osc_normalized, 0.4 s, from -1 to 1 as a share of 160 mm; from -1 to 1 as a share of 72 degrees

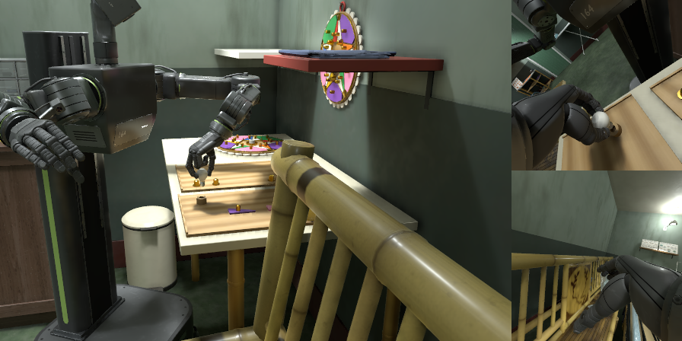R 390 -578 257, 72 1 -69, 53 -65 54, 81, tips 13 -10 103, 18 89 104, 3 90 105, -11 90 102, -24 88 86. L 352 -47 91, 0 0 -100, 78 63 0, 24, tips 13 -19 104, 20 -56 105, 5 -56 105, -8 -34 52, -17 -33 47. Base. Camera 815 -1084 437, -27 92 -29, 96 29 1

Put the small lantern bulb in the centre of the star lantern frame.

[0.000, 0.003, 0.002, 0.000, 0.000, 0.000, -1.00, 0.000, 0.000, 0.000, 0.000, 0.000, 0.000, 0.000, 0.000, 0.000, 0.000, 0.000, 0.000, 0.000, 0.000, 0.000, -0.061, 0.645, 0.001, 0.002, 0.000, 0.319, 0.78, 0.000, 0.000, 0.000, 0.000, 0.000, 0.000, 0.000, 0.000, 0.000, 0.001, 0.001, -0.012, -0.004, -0.001, -0.018, 0.000, 0.000, 0.000]
